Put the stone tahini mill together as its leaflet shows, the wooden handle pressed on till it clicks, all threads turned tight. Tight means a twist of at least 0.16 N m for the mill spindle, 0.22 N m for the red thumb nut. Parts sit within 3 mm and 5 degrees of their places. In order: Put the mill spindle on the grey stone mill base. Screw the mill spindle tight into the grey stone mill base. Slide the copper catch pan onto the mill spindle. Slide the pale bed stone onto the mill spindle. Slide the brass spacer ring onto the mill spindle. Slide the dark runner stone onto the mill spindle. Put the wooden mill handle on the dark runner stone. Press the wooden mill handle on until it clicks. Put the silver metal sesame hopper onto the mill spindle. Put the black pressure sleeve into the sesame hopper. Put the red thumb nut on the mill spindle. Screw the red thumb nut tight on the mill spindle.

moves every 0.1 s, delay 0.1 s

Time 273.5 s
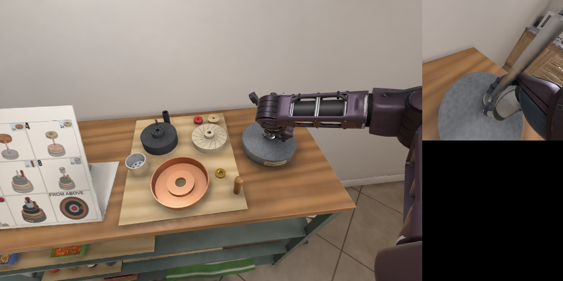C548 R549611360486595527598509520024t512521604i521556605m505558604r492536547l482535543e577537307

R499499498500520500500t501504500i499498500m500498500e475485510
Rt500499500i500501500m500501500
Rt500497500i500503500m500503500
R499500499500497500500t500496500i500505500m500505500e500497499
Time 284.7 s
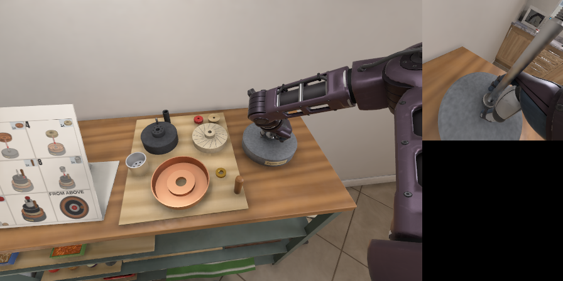C548 R549611360485596525595507530041t512513605i521566606m505567605r492533552l482533547e577531307

R501500500500457501500l500500501e549525472
R501500501500456501500m500504501r500500502l500500502e548531468
R501500502501452500500
R501500501501451500500i499499500m500501502
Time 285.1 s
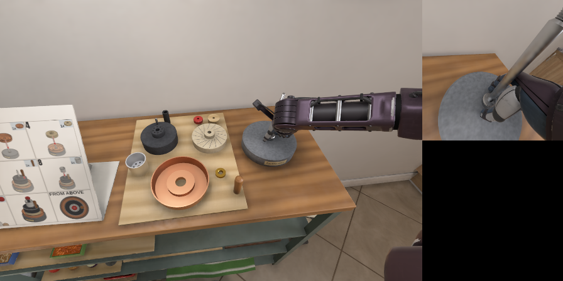C548 R549612360473596511559508580042t512513605i521566606m505570604r492534555l482533549e594541296

R500501501500451501500
R499501501500455501500m500500502
R499501502500460501500m500500501
R499501503500464501500e502507498
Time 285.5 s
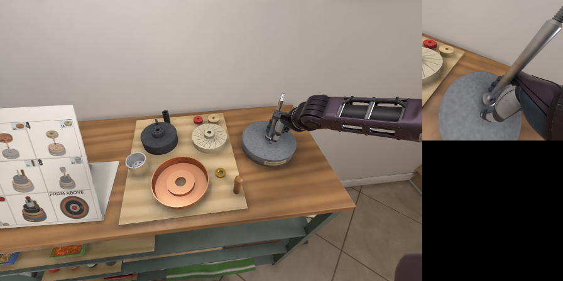C548 R549611360472596492499508600041t512513605i520565606m505568605r492534555l482533550e598540291

R498501503500466501500m501501501
R499501501500465501500
R497501501500463501500
R497501500500460501500
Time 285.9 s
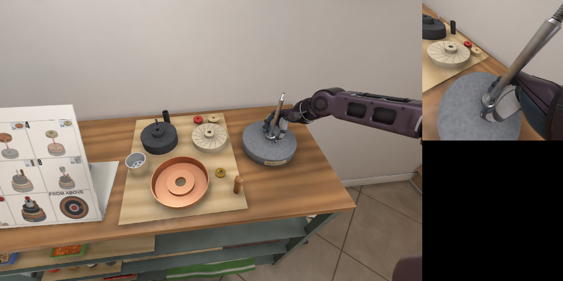C548 R549611361478596480452508587040t512513605i520565606m506567605r492534555l482533550e597547293

R496501500500454501500
R496501500500450501500
R495501499499455501500
R496501498499466501500t500505500i500494500m500495500
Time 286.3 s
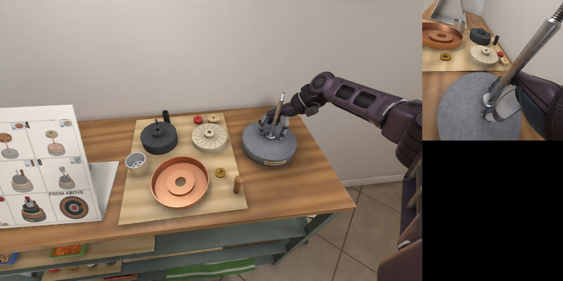C548 R549611360494596471409506541040t512513605i520565606m506567606r492534555l482533550e585554302

R497500498499479500500m500495500
R498500498499489499500t500505500i500494500m500494500
R499500498500496499500t500505500i500494500m500494500
Rt500505500i500494500m500495500
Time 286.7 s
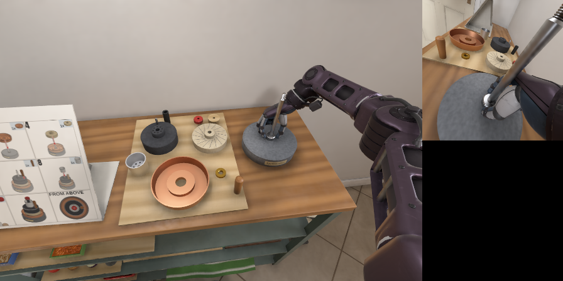C548 R549611360500595470403506522029t512518605i520558606m506561605r492534555l482533550e579555307

Rt500500499i500494500m500495500
Rt500502499i500497499m500499499
Rt501508498i500495498m499497499
R501500499500506500500t501514497i499494498m499496498r500500498l500501498
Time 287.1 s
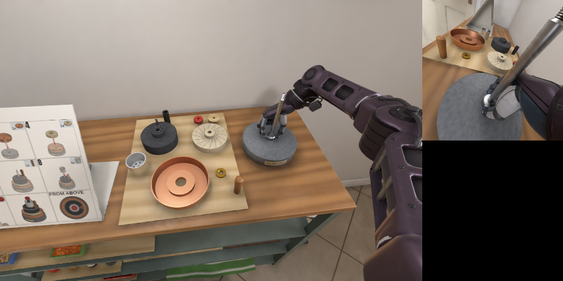C548 R549611360500595470403507522026t512519604i520556606m506558605r492534555l482533550e579556307

R501499499500514500500t502517496i499492498m499494498l501500498e516495492
R501499499500528500500t501515497m500494498r500500497
R501500499500543499500t502514497l501500498
R502500498500550499500r500500498e539485469
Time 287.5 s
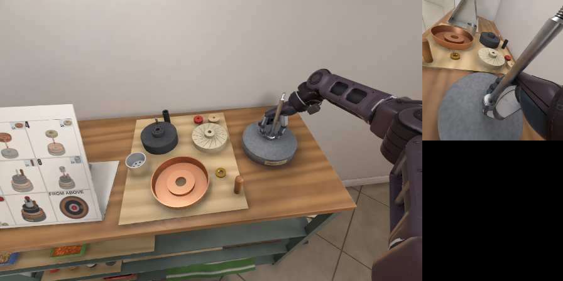C548 R549611360490595472417508555024t512521604i521556606m506558605r492534553l483533547e589553300

R502500498500549500500r500500498l500500498
R501500498501545500500
R501500498501539500500i498491497m499493498r500500498l500500498e509473489
R500500497500535501500e506479492
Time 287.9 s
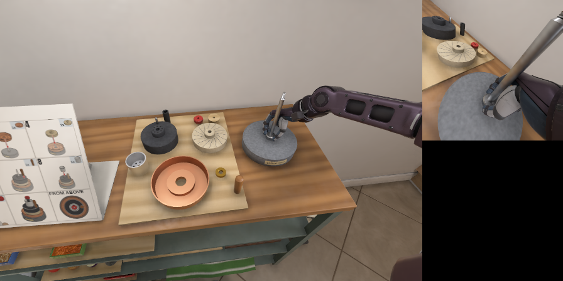C548 R549611360476596484466507594024t512521604i521556606m506558605r492534551l482533545e598544291

R500500497500533501500r500500498l500501498e505494494
R500500497499536500500e506511494
R500500497500541499500
R500500497500547499500r500501499l500501499
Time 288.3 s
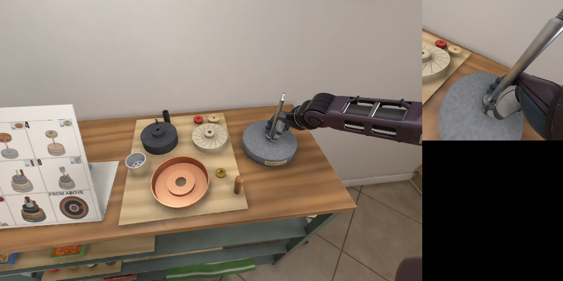C548 R549611360470595498517508598024t512521604i520556606m505558605r492534549l482534544e600544289

R499500497501551500500
R499500497500553500500
R498500497500549500500
R498500497499545499500r500501499
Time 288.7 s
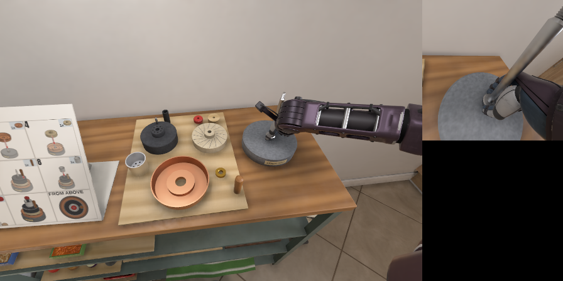C548 R549611360476595518577507564024t512521605i520556605m505558605r492534548l482535543e593547297

R498500497499544499500
R498500497500543499500e448454531
R498499498500539499500e451463524
R498499498500530500500t501509498i499494499m500496500e463479515
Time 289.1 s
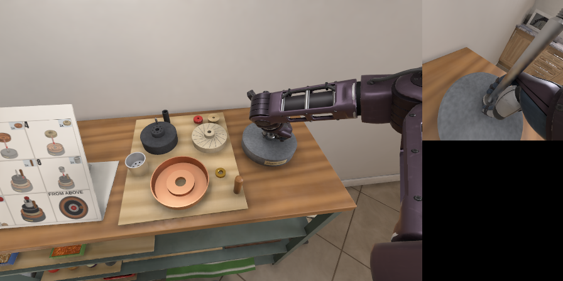C548 R549611360491595529599506510024t513521605i520556605m505558605r492535547l482535543e574535308

R499500498500516500500t500502500i500499500m500499500
Rt500498500i500502500m500501500
R499500498499499500500t501496500i500504500m500504500
R499500499499496500500t500494500i500508500m500507500r500500501l500500501
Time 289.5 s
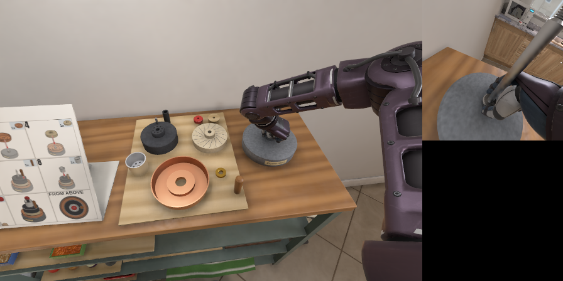C548 R549611360495596529600506496028t513518605i521558606m505559604r492535547l482535543e569533310

R499499499500489500500t500494500i500508500m500510501r500500503l500500502
R500499499501479500500t500496500m500510501r500499503l500499502e515494492
R501500500500467500500t500499500i499502500m500509501r500499506l500498505
R501500500500460500500m500507501l500499503e536504481
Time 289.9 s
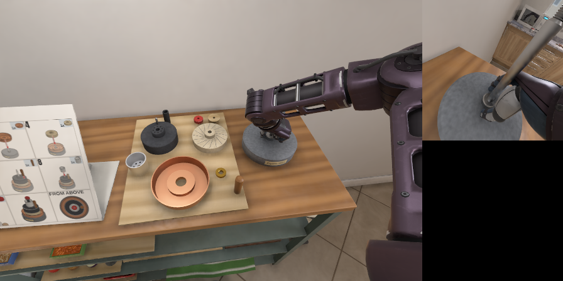C548 R549611360487596526597506525041t512513605i520566606m505567605r492534551l482534545e575531307

R501500500500458501500e546519475
R501501500500457501500r500500502l501500503e549529470
R501501501500454501500e544529468
R500501502501451501500m500502501
